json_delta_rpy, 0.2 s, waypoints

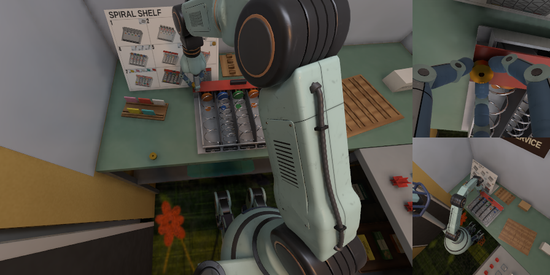R 530 208 83, -1 0 -100, -33 -94 0, 21, tips 0 -18 146, 17 8 146, -15 10 146. Base. Camera 39 205 602, 42 -4 -90, -9 -100 0

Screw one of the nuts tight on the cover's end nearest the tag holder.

{"arm": {"position": {"x": 1.0, "y": 0.0, "z": 0.9}, "rotation": {"roll": 0.0, "pitch": 0.1, "yaw": -7.2}, "grip": 0.05, "thumb": {"thumb_x": 0.0, "thumb_y": 16.7, "thumb_z": -8.7}, "index": {"index_x": -20.2, "index_y": -11.6, "index_z": -12.1}, "middle": {"middle_x": 20.0, "middle_y": -13.4, "middle_z": -13.0}}, "base": {"forward": 0.1, "left": -0.2, "turn_left": 0.0}}
